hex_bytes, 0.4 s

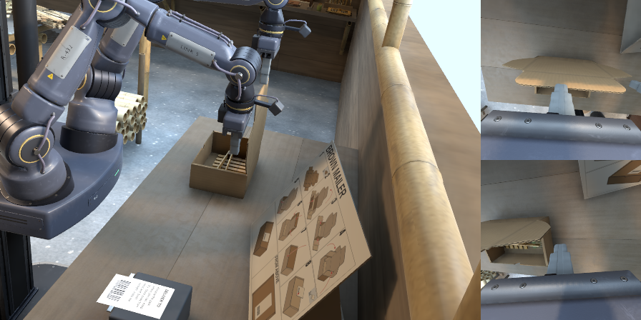R 54 505 1049, 4 98 21, -20 21 -96, 0. L 118 388 1261, 2 100 0, -20 0 -98, 0. Base. Camera 691, 6 45 89, 99 -13 0

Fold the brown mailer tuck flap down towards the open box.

7FB8037FD800800800FFF5F68058C0800800800FFF800800800
